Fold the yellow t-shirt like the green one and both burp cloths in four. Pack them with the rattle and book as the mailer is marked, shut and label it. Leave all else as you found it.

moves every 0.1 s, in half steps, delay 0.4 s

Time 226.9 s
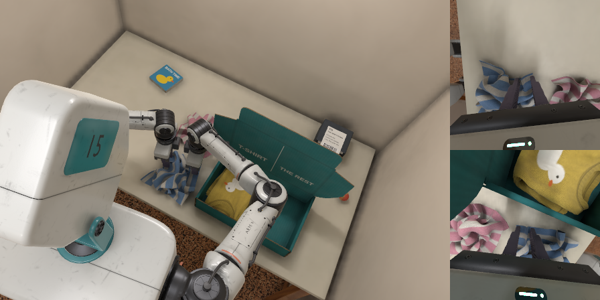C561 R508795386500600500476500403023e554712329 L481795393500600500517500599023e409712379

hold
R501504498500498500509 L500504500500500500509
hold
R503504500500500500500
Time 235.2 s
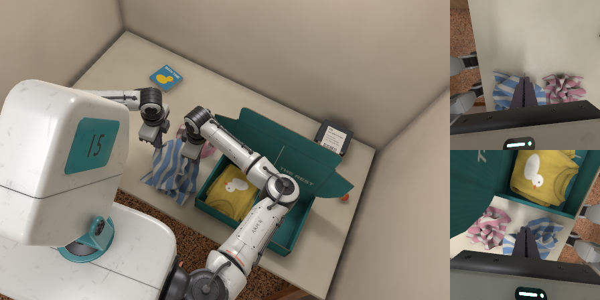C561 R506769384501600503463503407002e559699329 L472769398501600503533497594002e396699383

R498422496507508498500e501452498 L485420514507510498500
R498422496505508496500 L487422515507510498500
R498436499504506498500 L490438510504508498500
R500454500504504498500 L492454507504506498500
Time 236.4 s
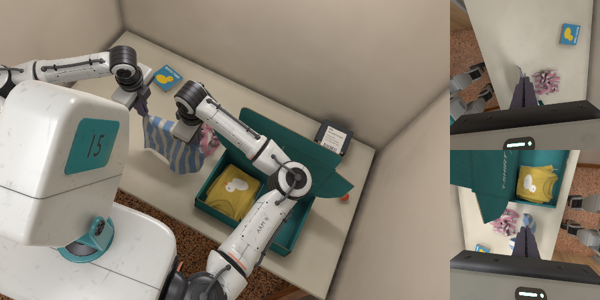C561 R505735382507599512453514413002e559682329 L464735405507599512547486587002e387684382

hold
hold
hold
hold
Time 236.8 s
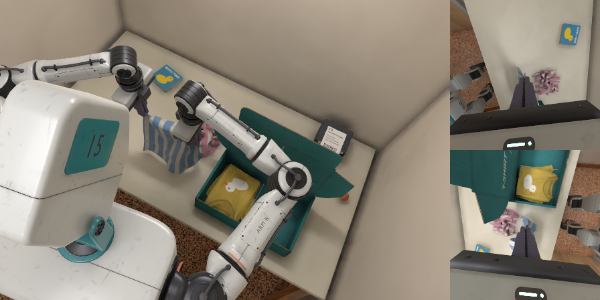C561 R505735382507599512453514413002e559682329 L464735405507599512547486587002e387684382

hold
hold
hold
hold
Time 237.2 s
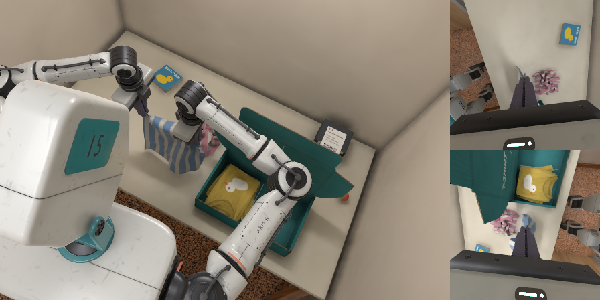C561 R505735382507599512453514413002e559682329 L464735405507599512547486587002e387684382

hold
hold
hold
hold
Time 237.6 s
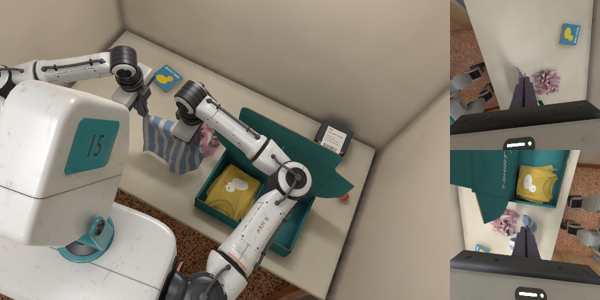C561 R505735382507599512453514413002e559682329 L464735405507599512547486587002e387684382

hold
hold
hold
hold
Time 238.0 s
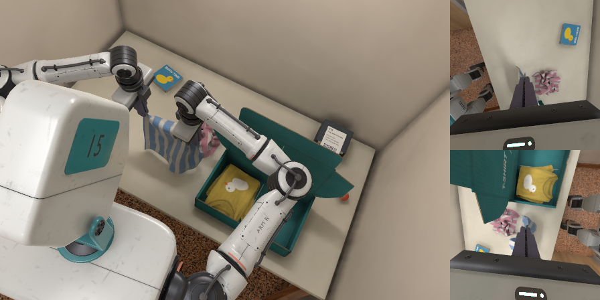C561 R505735382507599512453514413002e559682329 L464735405507599512547486587002e387684382

hold
hold
hold
hold
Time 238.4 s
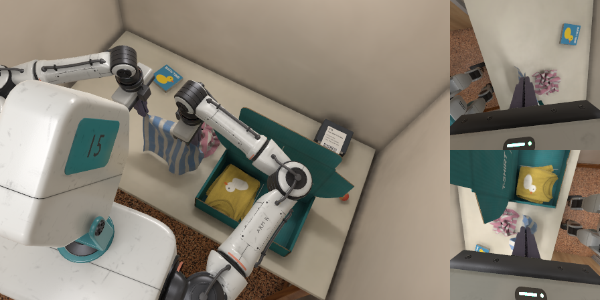C561 R505735382507599512453514413002e559682329 L464735405507599512547486587002e387684382

hold
hold
hold
hold
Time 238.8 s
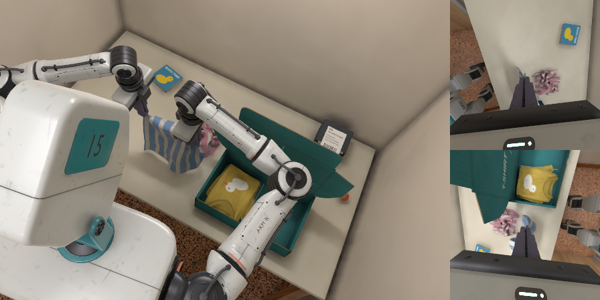C561 R505735382507599512453514413002e559682329 L464735405507599512547486587002e387684382

hold
hold
hold
hold
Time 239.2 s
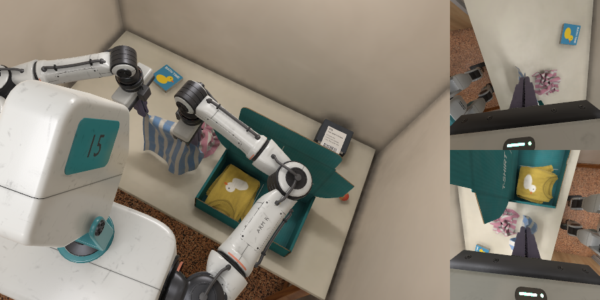C561 R505735382507599512453514413002e559682329 L464735405507599512547486587002e387684382

hold
R496512495499500502500 L493510500
R494524491 L482524497499500502500
R491536486496500502500 L476538492496500502500
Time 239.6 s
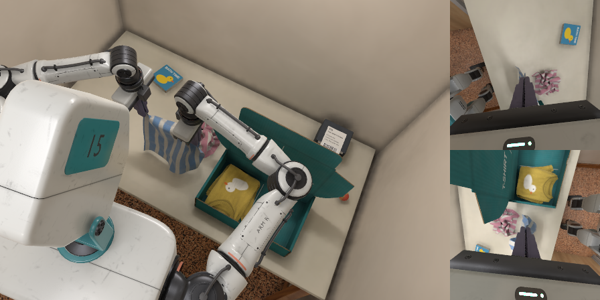C561 R505735382507599512453514413002e559682329 L464735405507599512547486587002e387684382

R487546481493500502500 L472546487493500502500
R485550474 L475550479495502504500e478516496
R483548470496500502500 L480550473495502504500
R482548467495500504500 L482546467495500504500
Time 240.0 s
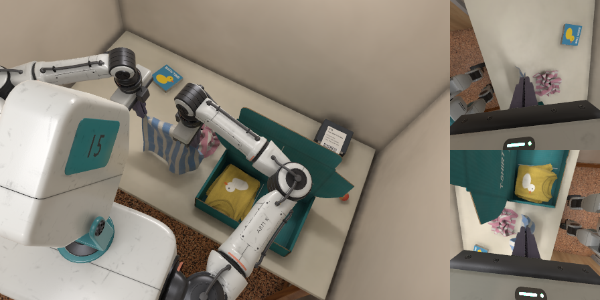C561 R505738381506599512453513413002e560684329 L462738404506599512547487587002e385685382

R482548464495500504500 L482548464495500504500
R480546463495500504500 L480548463494500501500
R480544463495500504500 L478546462494500501500
R478544462496500502500 L478544462496500502500
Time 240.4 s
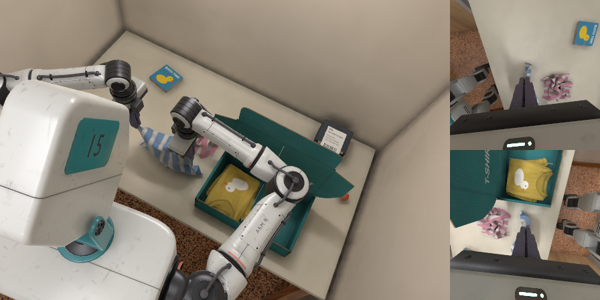C561 R501750375504600507452508413002e560692328 L456750399504600507548492587002e380691381

R478544462496500502500 L480542463496500502500
R478544462496500502500e500520497 L480542463496500502500
R478542462 L478542462496500502500
R478540462497500500500 L478542459
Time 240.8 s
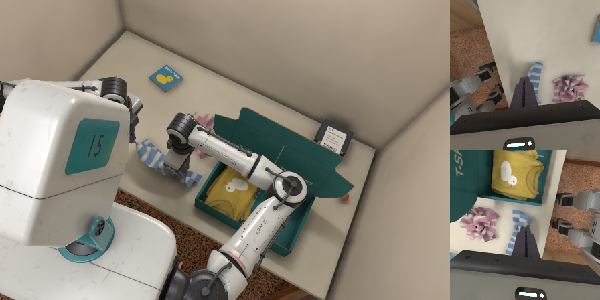C561 R496760366502600504452504412002e561698327 L452760391502600504548496587002e375696379

R480540460496500502500 L478540462499500502500
R484532468 L483532470499500502500
R488522476 L488522476497500500500
R493510490 L494510488
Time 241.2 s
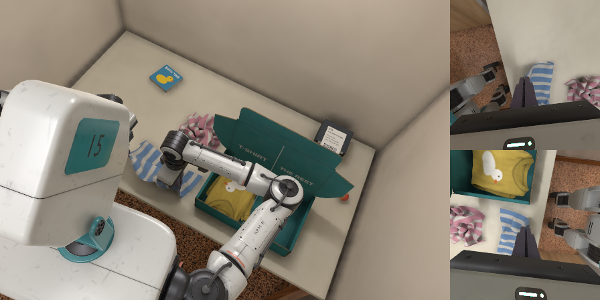C561 R492770358501600502452502412002e560703327 L447770382501600501548499588002e371700377

hold
L500500500
hold
hold
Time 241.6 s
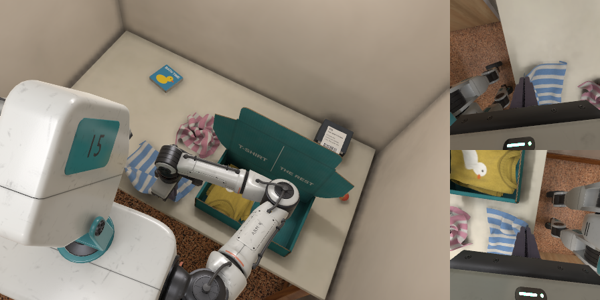C561 R488776351500600500452500412002e559706327 L443776376500600500548500588002e368703376

R504484505 L502484507
R508466513 L503464517
R513446522 L505446526e507468508
R519434529 L507436535
R521432535 L509432542
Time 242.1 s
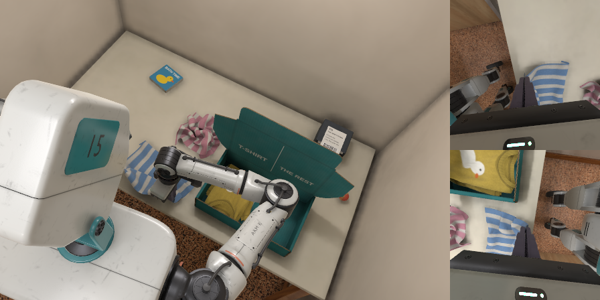C561 R488776351500600500452500412002e559706327 L443776376500600500548500588002e368703376

R522438538 L510436544
R523442539 L511442546
R525446541 L514446548
R527448545 L518448550
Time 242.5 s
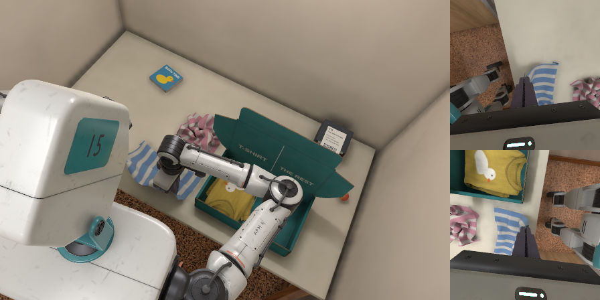C561 R491763357500600500452500412002e561698327 L445763382500600500548500588002e370696378

R529452549 L518452553
R528456553 L519456559
R530458557e490470507 L521458563e521490505
R533462559 L524462565502500501500e546470509
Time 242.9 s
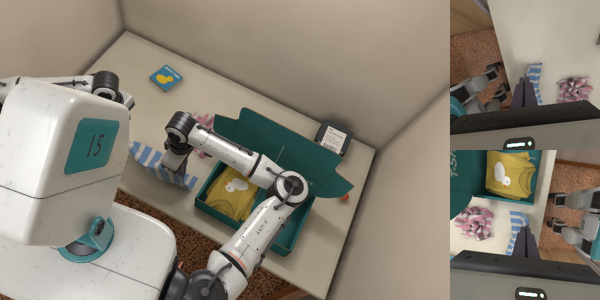C561 R496752365500600500452500412002e561693328 L447752392500600500548500588002e373691379

R536466559 L526466566
R530474550 L521472555
R520482537 L513482539
R510492520 L506492522
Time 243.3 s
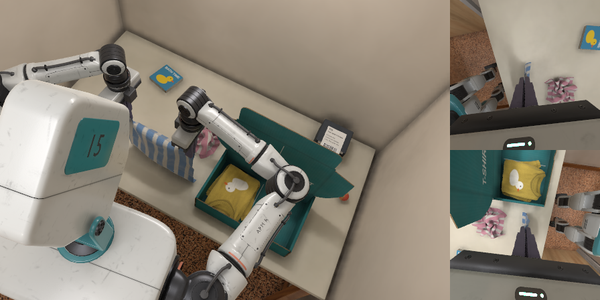C561 R503741376500600500452500412002e559687329 L451742404501600499548500588002e381687381

L502498507
hold
hold
hold
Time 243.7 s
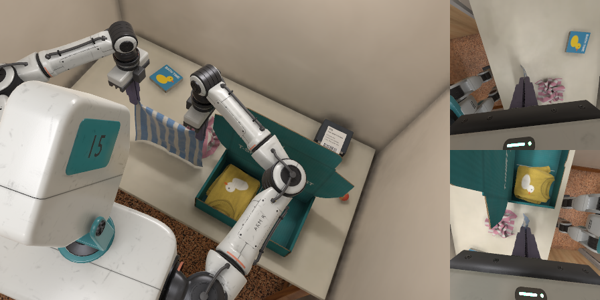C561 R509735387500600500452499412002e556684331 L456735416500600499548501588002e391682383

hold
hold
hold
hold
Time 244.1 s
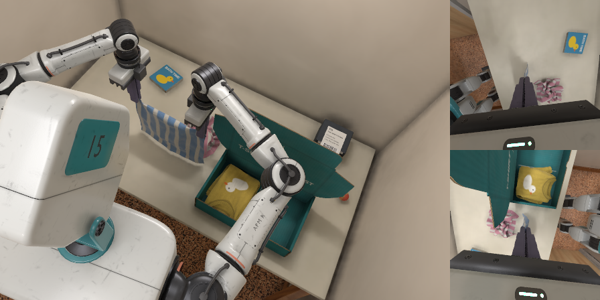C561 R509735388500600500452500412002e556684331 L456735417500600500548500588002e391682383

hold
hold
hold
hold
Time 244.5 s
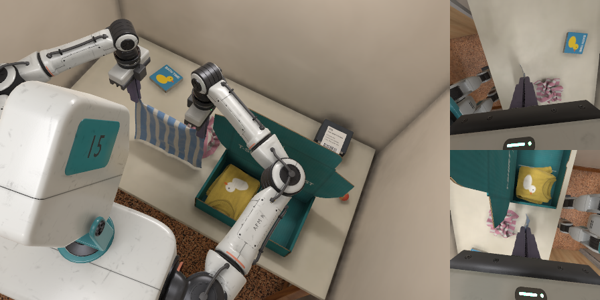C561 R509735388500600500452500412002e556684331 L456735417500600500548500588002e391682383

hold
hold
hold
hold
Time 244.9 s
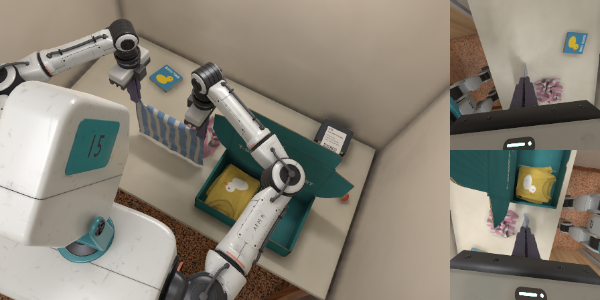C561 R509735388500600500452500412002e556684331 L456735417500600500548500588002e391682383

hold
hold
hold
hold
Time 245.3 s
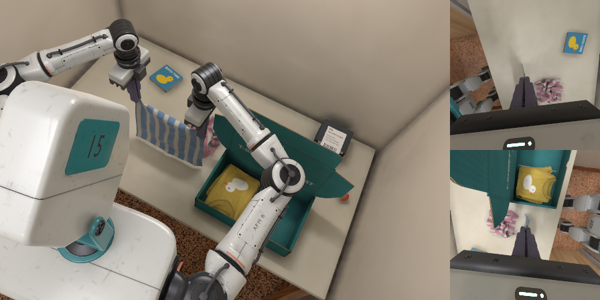C561 R509735388500600500452500412002e556684331 L456735417500600500548500588002e391682383

hold
hold
hold
hold
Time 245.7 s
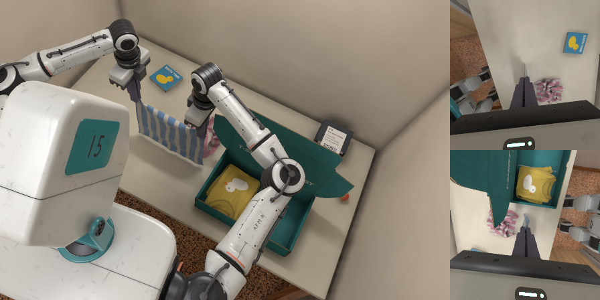C561 R509735388500600500452500412002e556684331 L456735417500600500548500588002e391682383

hold
hold
hold
hold
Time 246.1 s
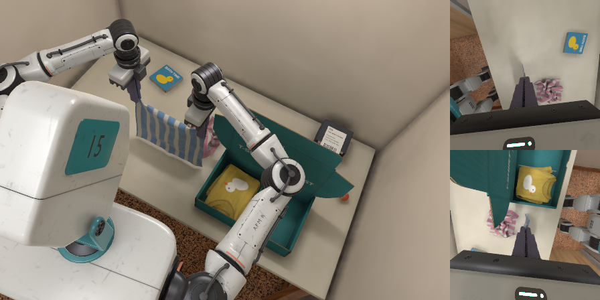C561 R509735388500600500452500412002e556684331 L456735417500600500548500588002e391682383

hold
hold
hold
hold
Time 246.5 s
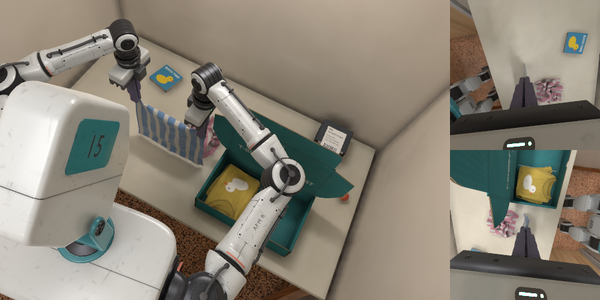C561 R509735388500600500452500412002e556684331 L456735417500600500548500588002e391682383

hold
hold
hold
hold
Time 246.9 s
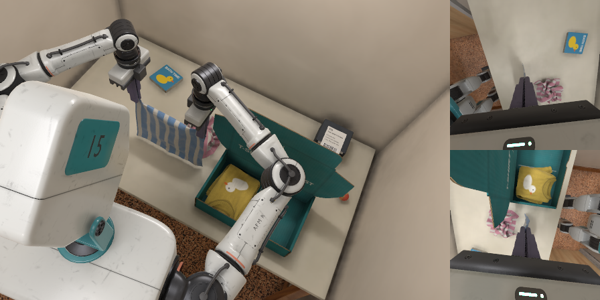C561 R509735388500600500452500412002e556684331 L456735417500600500548500588002e391682383

hold
hold
hold
R496504492 L494504491
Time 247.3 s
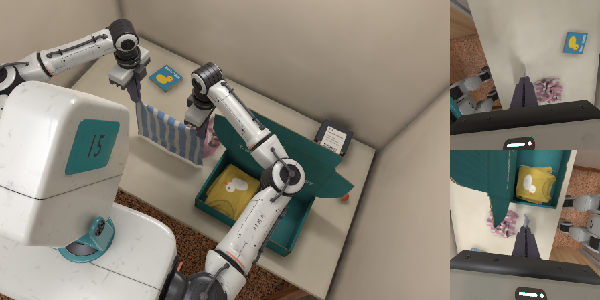C561 R509735388500600500452500412002e556684331 L456735417500600500548500588002e391682383

R490510480 L489510482
R483514470 L484516471
R480518463 L480520463
R480520460e510504493 L477520461
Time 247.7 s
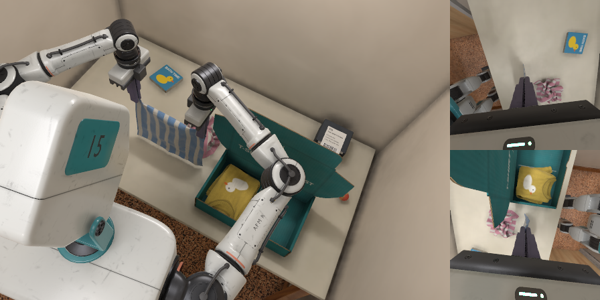C561 R509735388500600500452500412002e556684331 L456735417500600500548500588002e391682383

R478518459 L476518458
R476516458 L476518458
R476520458 L478518459
R478522459 L478520459e469506492
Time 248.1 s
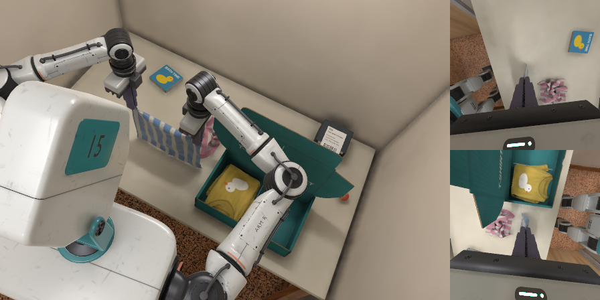C561 R506738382500600501452501412002e558686330 L453739411500600500548500588002e385684382

R480522460 L477524461e467506491
R478526462 L478526462e469506492
R480528463 L480528463e474514488
R482528464 L480528466e477512491
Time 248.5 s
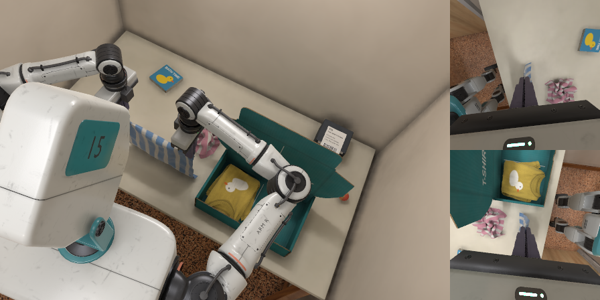C561 R500743372500600501452501412002e561688328 L447743401500600501548499588002e375688380

R482530464 L480530466
R482532467 L480532466
R482534467 L482534467
R483536470 L483536470
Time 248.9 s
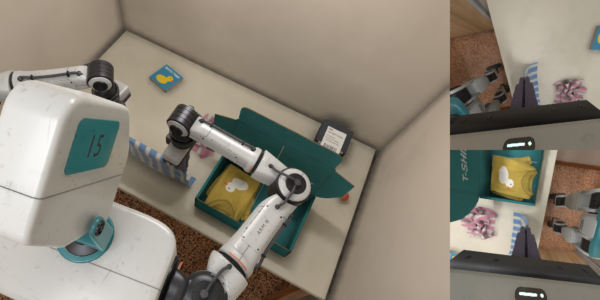C561 R496749363500600501452501412002e561691327 L443749392500600500548500588002e369690378

R484538471 L484536471
R484540471 L486540472
R485538474 L485540474
R486540475 L485540477
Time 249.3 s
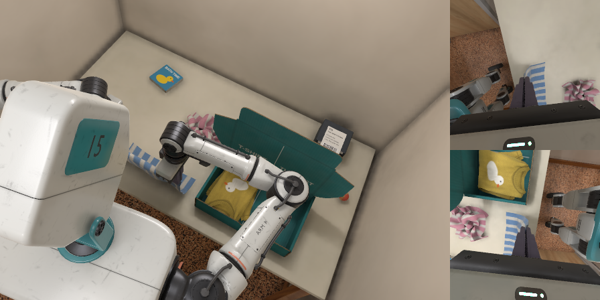C561 R492756356500600501452501412002e561696327 L439756385500600500548500588002e364693375

R488540476 L488542476
R491534481 L490534483
R494524488 L494524488
R496514495 L498512493
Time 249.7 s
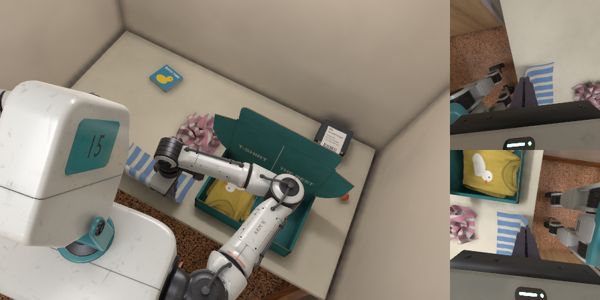C561 R488765350500600500452500412002e560701327 L435765379500600500548500588002e360697373

L498504499
hold
hold
hold
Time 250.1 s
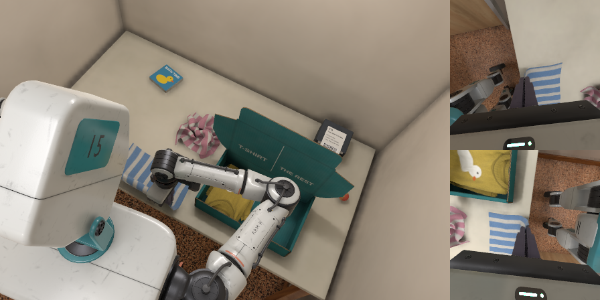C561 R486772346500600500452500412002e559704327 L433772375500600500548500588002e359700372

hold
R506502509 L506502509
R513506519 L510506520
R520512530 L515512531
R521516535 L519516539
R522520538 L520520540
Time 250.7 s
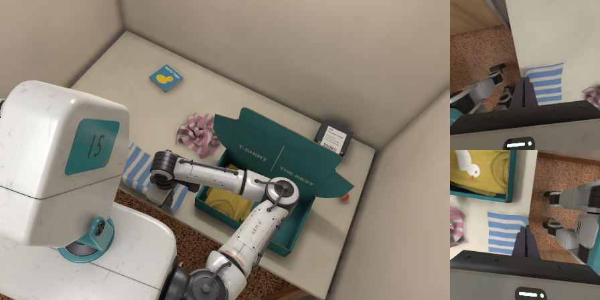C561 R486772346500600500452500412002e559704327 L433772375500600500548500588002e359700372

R522524538 L520524537
R521528535 L520528534
R521530533 L518530533
R517534530 L516532532
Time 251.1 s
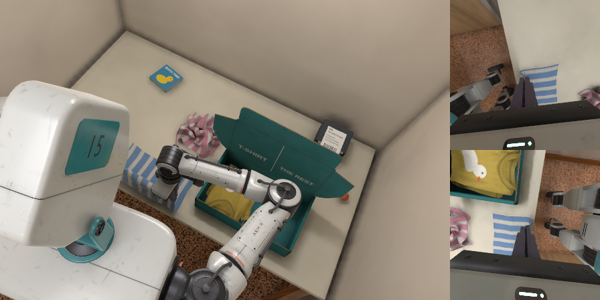C561 R490775353500600500452500412002e561705326 L437775382500600500548500588002e364702374

R516536529 L515534531e522508507
R514536528 L514538528
R514536525 L514538525
R511532518 L510532520
